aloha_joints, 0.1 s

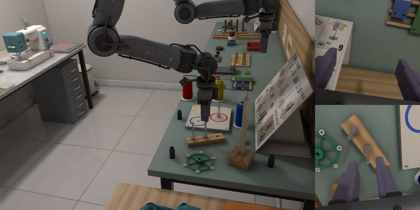R joints -26 10 -27 102 12 -74 17, 220 -141 125, 0 0 -100, 0 100 0, 28. L joints 0 1 7 100 6 -100 -13, 427 306 263, 0 0 -100, 0 100 0, 94. Torso joints 776. Base. Camera 347 -1099 688, -28 84 -47, 96 28 -7
[-0.004, 0.018, 0.119, 1.749, 0.104, -1.748, -0.221, 1.00, -0.453, 0.175, -0.463, 1.772, 0.203, -1.284, 0.294, 0.30, 0.776, 0.000, 0.000, 0.000]

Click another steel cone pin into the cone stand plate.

[-0.004, 0.018, 0.119, 1.749, 0.104, -1.748, -0.221, 1.00, -0.446, 0.165, -0.457, 1.738, 0.196, -1.259, 0.293, 0.30, 0.775, 0.000, 0.000, 0.000]
